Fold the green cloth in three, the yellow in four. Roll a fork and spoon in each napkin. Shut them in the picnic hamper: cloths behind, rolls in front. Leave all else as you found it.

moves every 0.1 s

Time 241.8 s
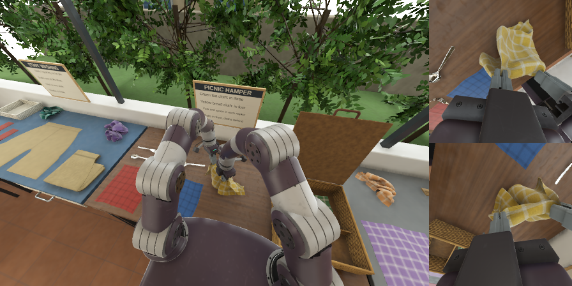C548 R514671340500600500450500586003e531560300 L499672366516595473548469418004e478570331 E515548

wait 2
R502502498 L502501498501500500500
R505505497 L505505497
R508509494 L508510494501500501500
R510513493 L511513492501500501500
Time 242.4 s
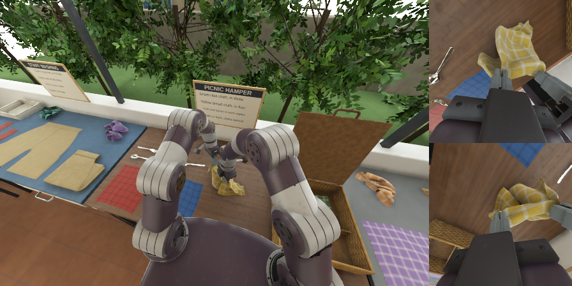C548 R516673339500600500450500586003e532560301 L501674365515595474548470418004e480571331 E515548

R512515491 L512515491502500501500
R513515489 L512515489
R513514487 L511516487
R512514487 L512516486501500500500
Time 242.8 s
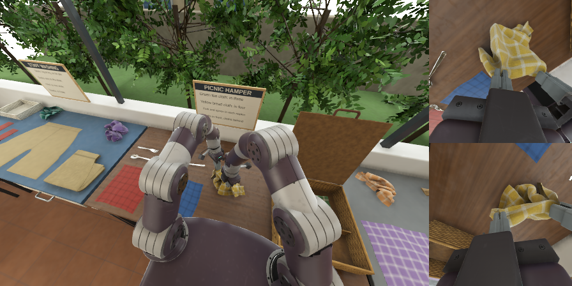C548 R521680335500600500449500586003e533562303 L506681361514596475548471417004e483573331 E515548

R512515484 L512516485
R512515482 L511516482
R511514480 L511515480
R511513479 L511515478
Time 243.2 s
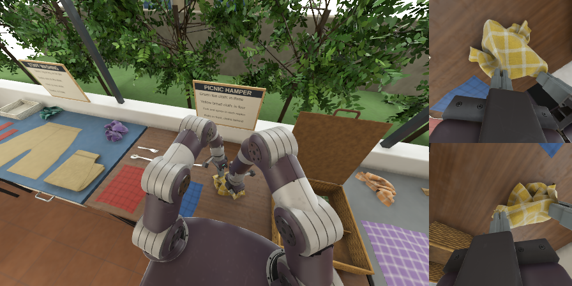C548 R525686328499600500449500586003e534565304 L511688354514596476548472417004e487576330 E515548

R511513477 L510515478
R511514477500500499500 L510516478
R511514478 L511516479
R511513479 L511515479
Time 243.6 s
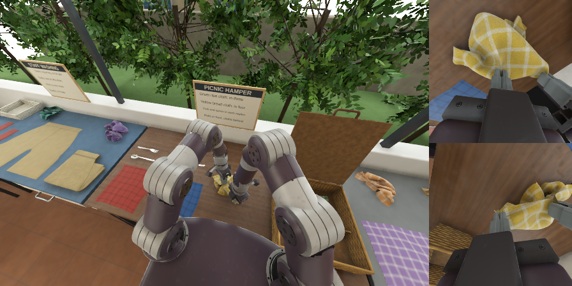C548 R530692320500600499449500586003e534567305 L515695345514596476548472417004e492579328 E515548

R512512480 L511515479
R511512479 L511515479
R511513479 L511515479
R511512478 L511514479
